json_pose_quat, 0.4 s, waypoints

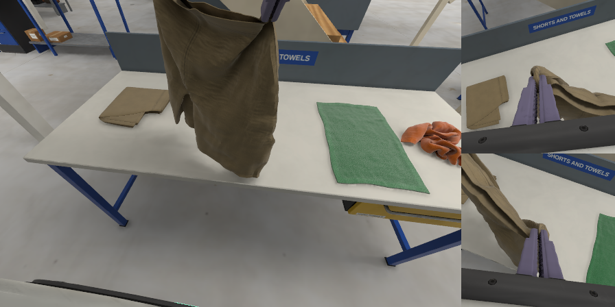R 535 4 1291, 66 18 -73, 26 -97 0, 4. L 645 266 1351, 72 -12 -69, -17 -99 0, 5. Base. Head 9 49. Camera 148 12 1366, 65 10 -75, 15 -99 0
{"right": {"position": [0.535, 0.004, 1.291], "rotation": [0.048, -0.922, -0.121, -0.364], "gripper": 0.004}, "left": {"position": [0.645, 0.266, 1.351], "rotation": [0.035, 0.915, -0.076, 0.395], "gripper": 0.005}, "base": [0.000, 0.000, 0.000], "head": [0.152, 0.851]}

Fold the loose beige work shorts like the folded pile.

{"right": {"position": [0.554, -0.018, 1.322], "rotation": [0.037, -0.927, -0.090, -0.363], "gripper": 0.003}, "left": {"position": [0.629, 0.270, 1.331], "rotation": [0.018, 0.921, -0.042, 0.388], "gripper": 0.000}}
